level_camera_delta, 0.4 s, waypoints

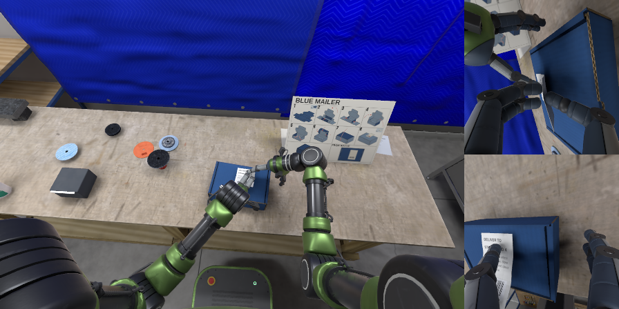R 143 808 408, -29 95 10, 94 31 -17, 126, tips 0 -75 146, 12 74 147, -12 74 147. L 59 765 359, 38 57 73, -39 81 -44, 3, tips 0 13 129, 12 -7 130, -12 -7 130. Base. Head 3 57. Camera 1792, 0 84 54, 100 0 0

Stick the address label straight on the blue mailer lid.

R499521500500500500500t500500500i500499499m500499500 L500502501499501500501t500501500i500500500m500500500 B500500500
